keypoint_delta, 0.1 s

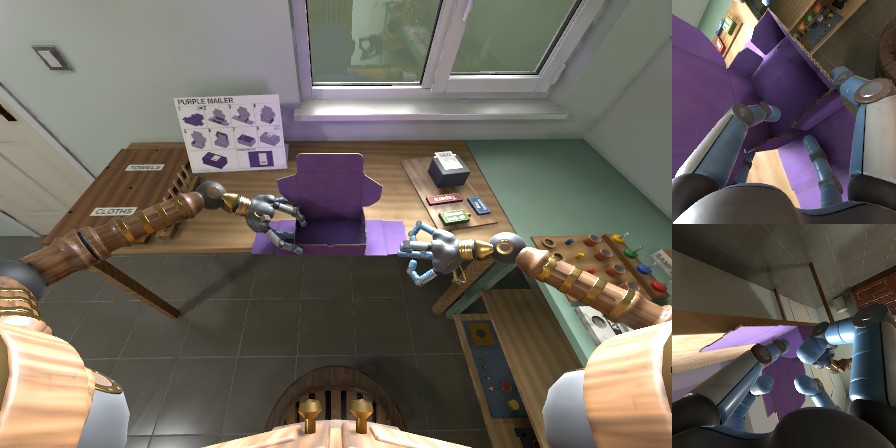R 215 694 421, -77 57 30, -63 -75 -18, 15, tips 0 -1 179, 34 0 132, 0 34 132, -34 0 132. L -129 677 519, 81 59 6, 5 4 -100, 163, tips 0 95 181, 20 0 179, -2 -88 182, -57 3 180. Base. Head 0 52. Camera 1562, 0 79 61, 100 0 0

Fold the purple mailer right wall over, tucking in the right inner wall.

R502542479509494524515500534t500500500i500500500m500500501r500500500 L500508502502494514504496484t500498501i500500500m501505501r483497501 B500500500 E499500
